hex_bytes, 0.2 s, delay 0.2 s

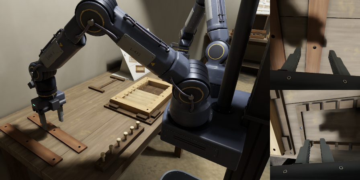R 283 439 1168, -14 97 -20, 53 25 81, 21. L -313 472 647, 0 100 0, 60 0 80, 60. Base. Camera 1338, 1 44 90, 100 -2 0

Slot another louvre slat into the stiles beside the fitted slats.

7D29ED7C76F480A7F6CFA800800800800800800751800800800
